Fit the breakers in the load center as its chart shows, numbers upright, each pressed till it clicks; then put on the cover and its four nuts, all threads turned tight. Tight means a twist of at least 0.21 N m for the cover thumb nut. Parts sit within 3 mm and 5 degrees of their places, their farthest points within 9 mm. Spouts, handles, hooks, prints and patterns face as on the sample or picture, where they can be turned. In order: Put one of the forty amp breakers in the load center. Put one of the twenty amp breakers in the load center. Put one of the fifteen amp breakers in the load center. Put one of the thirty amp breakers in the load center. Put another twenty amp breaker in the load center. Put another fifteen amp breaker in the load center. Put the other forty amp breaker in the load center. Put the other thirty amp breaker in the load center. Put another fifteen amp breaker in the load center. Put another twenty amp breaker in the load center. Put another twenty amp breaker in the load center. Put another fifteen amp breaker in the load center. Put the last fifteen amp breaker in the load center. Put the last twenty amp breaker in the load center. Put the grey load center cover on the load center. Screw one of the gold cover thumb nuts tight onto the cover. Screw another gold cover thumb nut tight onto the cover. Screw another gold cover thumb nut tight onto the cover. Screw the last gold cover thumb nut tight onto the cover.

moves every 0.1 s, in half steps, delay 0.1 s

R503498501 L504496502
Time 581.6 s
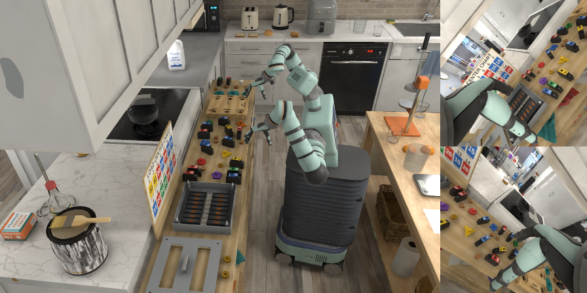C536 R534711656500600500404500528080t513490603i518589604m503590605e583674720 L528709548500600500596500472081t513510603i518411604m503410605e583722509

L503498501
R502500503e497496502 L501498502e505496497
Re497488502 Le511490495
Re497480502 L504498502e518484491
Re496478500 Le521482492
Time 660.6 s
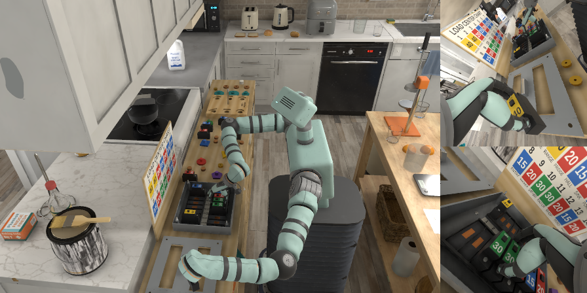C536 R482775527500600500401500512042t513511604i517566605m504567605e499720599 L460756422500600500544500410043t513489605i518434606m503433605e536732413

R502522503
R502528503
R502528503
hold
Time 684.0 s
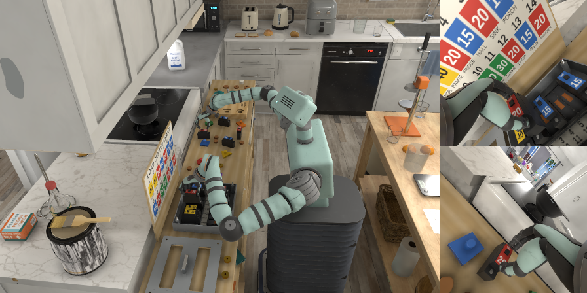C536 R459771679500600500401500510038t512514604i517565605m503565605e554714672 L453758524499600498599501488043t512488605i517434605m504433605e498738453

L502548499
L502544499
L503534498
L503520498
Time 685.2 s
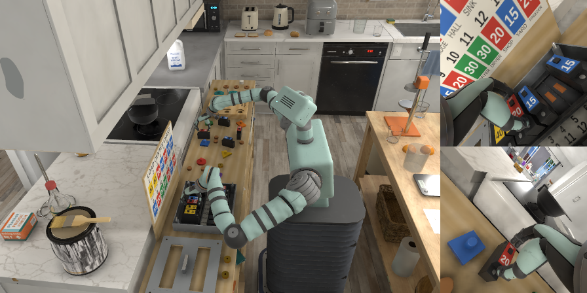C536 R458775679500600500401500510049t513509604i517570605m503571605e554716672 L453773524499600498599501488043t512488605i517434605m504433605e501747453

R501510497t500505500i500495500m500495500 L502514499
Rt500499500i500500501m500495500 L502518496
R503500498t500501500i500499500m500499500 L502520496
Rt501509499i500494499m500498499 L502524496
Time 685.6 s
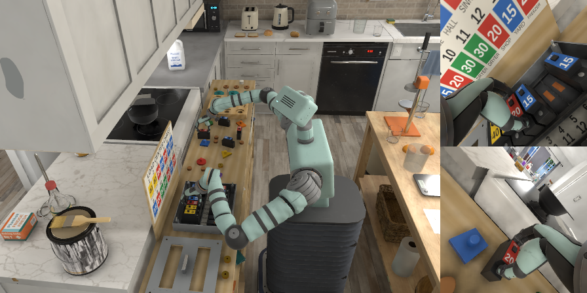C536 R458778679499600500401499510046t512509604i517568606m503568606e553717672 L453775524498600499599501488043t512488604i517433605m504433605e502748453

Rt501518498i500489498m500496499 L501526497
Rt502522496i500487498m500493498
Rt501521497 L502524496
Rt501521496i500486498m500492499
R496494498
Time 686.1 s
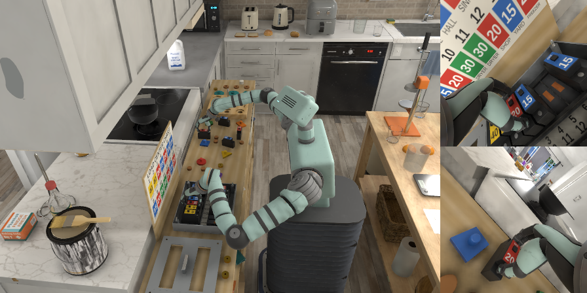C536 R459778679499600500401499510043t512511604i518567605m503567605e553718672 L453775524499600499599501488043t512488604i517433605m504433605e502748453

R498482497m500493499
R498466497
R499448498
R499434498
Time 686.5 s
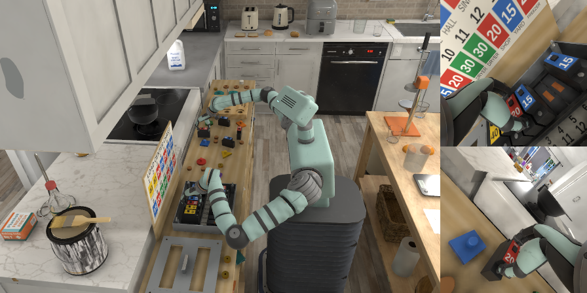C536 R458775679499600500401500510042t512511604i518566605m503567605e553717672 L453775524499600499599501488043t512488604i517434605m503433605e502748453

R500428496
R499430498
R499444498
R499460498
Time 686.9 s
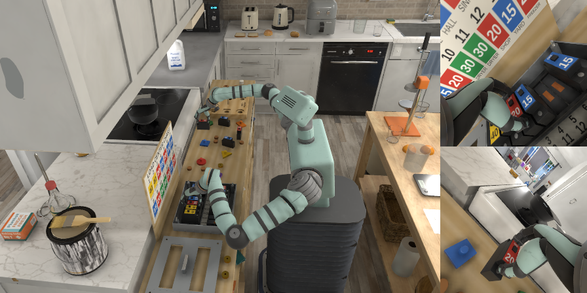C536 R459759679499600500401499510042t512511604i518566605m503567605e555711672 L453775524499600499599501488043t512488604i517433605m503433605e502748453

R498476497
hold
hold
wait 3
R496498498
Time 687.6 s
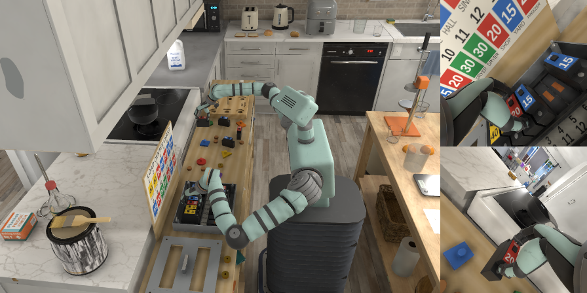C536 R458756679499600500401499510042t512511604i518566605m503567605e555710672 L453775524499600499599501488043t512488604i517433605m503433605e502748453

hold
hold
Rt502521496i499486498
hold
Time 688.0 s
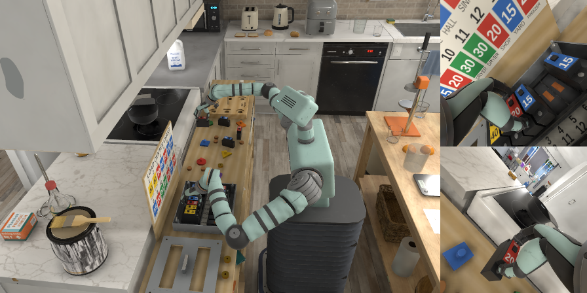C536 R458756679499600500401499510042t512511604i518566605m503567605e554710672 L453775524499600499599501488043t512488604i517433605m503433605e502748453

R498496494 L502522496t502484498i500511499m500506500
R498496475 L502514496t501495500i500504500m500502500
R499498449 L502504496t500501500i500499500m500499500
R498496421 L502500496t500501500i500498500m500499500
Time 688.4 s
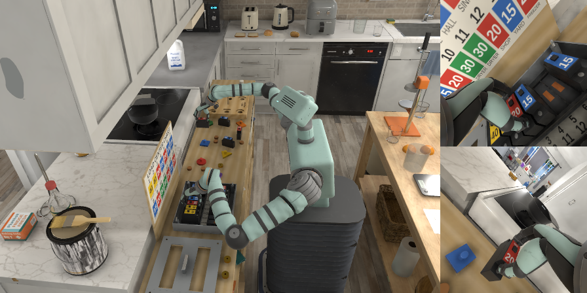C536 R458756676499600500401499510042t512511604i517566605m503567605e554710672 L453775524499600499599501488044t512489604i517433605m503432605e502748453

R499494397500502500500 L502494496t500501500i500498500m500498500
R500494384e478494495 L504476495t500502500i500497500m500497500
R498496381e465498489 L506456494t500505500i500495500m500494500
R498496381500500500500 L512444474t500507500i500493500m500494500
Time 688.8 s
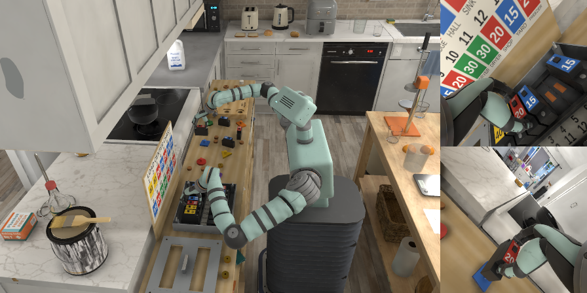C536 R457756653500600501401499511042t513511604i517566605m503567605e553708671 L453772524499600499599501488049t512492604i517430605m503430605e501747453

R498496381 L520442449t500505500i500495500
R497498379 L529456423502498499500
R497498379 L535472402
R497496379 L538480396e562484411
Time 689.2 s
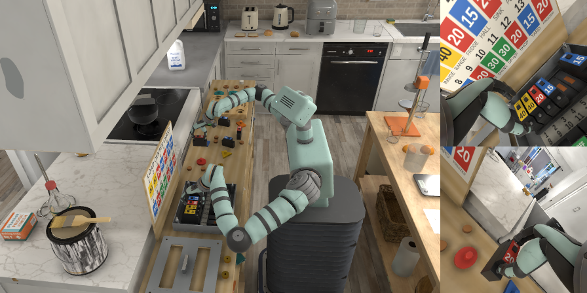C536 R456756627500600501401499511042t513511604i517566605m503567605e543710668 L458762511499600499599501489060t512497604i517425605m503425605e504740443

R498496381 L540482395500498500500e572482415
R499498382 L539484393e583476417
R497496383500502500500 L537484394501498497500
R496496382 L538482396501498497500
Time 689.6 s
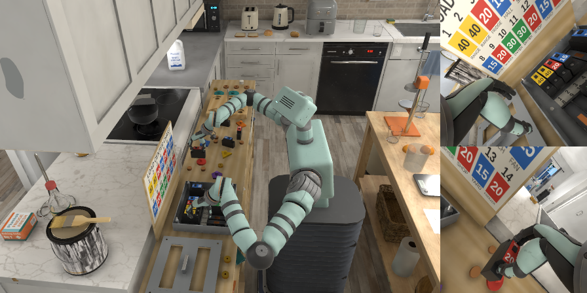C536 R455756600500600501401500512042t513511604i517566605m503567605e528712658 L466758488499600500599501489060t512497604i517425605m503425605e520735423

R498498381 L540482395
R497498383 L539482400e608444453
R499498385 L536482411e596476468
R499498385500500500500 L528486428e569504482
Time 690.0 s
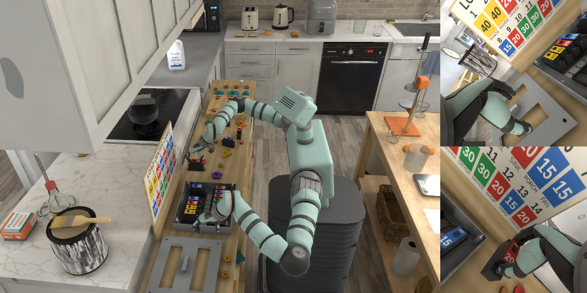C536 R455756573500600501401500512042t513511604i517566605m503567605e512712641 L474754466499600500599501490060t512497604i517425605m503425605e545722409

R499498385 L520490449499498498500
R498496388 L510494475
R499498397
R499502420 L503496501
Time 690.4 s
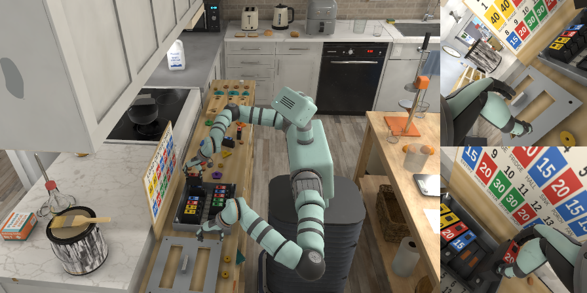C536 R454756547501600502401500513042t513511604i517566605m503567605e502711618 L477753456500600500600500490060t512497604i517425605m503425605e556724406

R500506448499500503500
R501504476
hold
L504498502
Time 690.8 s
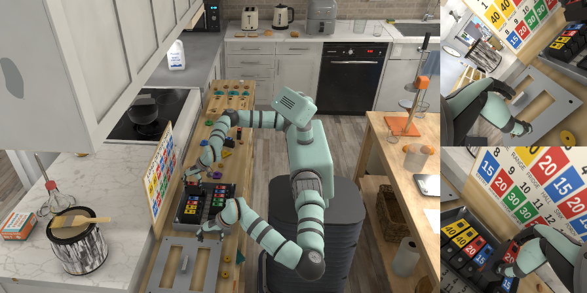C536 R454757537500600502401499513042t513511604i517566605m503567605e500711605 L477753456500600500600500491060t512497604i517425605m503425605e556724406

hold
hold
hold
R505496504 L504496502
R506496506 L503496505
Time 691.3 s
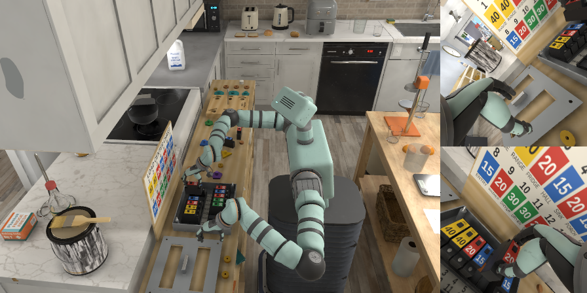C536 R454757537499600502401499513042t513511604i517566605m503567605e500711606 L477753456500600500600500491060t512497604i517425605m503425605e556724406

R504496507
hold
hold
hold
R504508500
